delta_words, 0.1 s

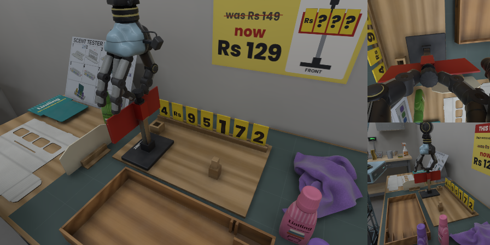R -141 264 541, -3 100 -3, -63 -4 -78, 25, tips 0 -25 175, 30 95 176, 0 23 178, -30 95 176. Camera 1349, -3 57 82, 100 5 0

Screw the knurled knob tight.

R right 0 tipaway 0 close 1t500499500i500500500m500500500r500501500
